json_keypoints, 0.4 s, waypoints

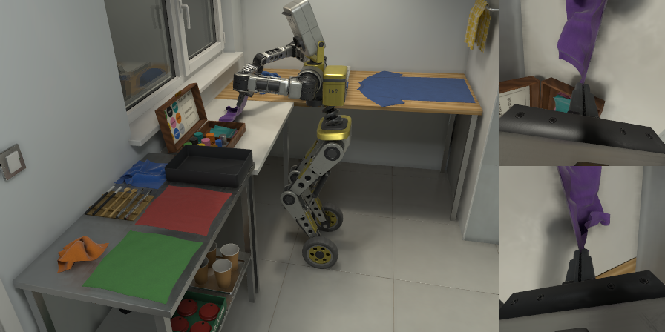R 455 -230 129, 38 0 -93, 93 0 38, 2. L 456 -14 129, 38 0 -93, -93 0 -38, 2. Base. Camera -233 2149 959, 25 -84 -48, -96 -26 -5
{"right": {"points": [410.3, -229.9, 240.6, 445.2, -229.8, 125.2, 465.6, -229.7, 133.5]}, "left": {"points": [410.5, -14.9, 240.3, 445.6, -14.4, 125.0, 465.8, -14.4, 133.2]}, "base": [0.0, 0.0, 0.000]}

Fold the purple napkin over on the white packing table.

{"right": {"points": [362.8, -229.5, 202.5, 397.6, -229.7, 87.2, 417.3, -229.7, 95.1]}, "left": {"points": [362.4, -14.6, 203.1, 397.6, -13.7, 88.0, 417.0, -13.7, 95.8]}, "base": [0.1, 0.0, 0.000]}
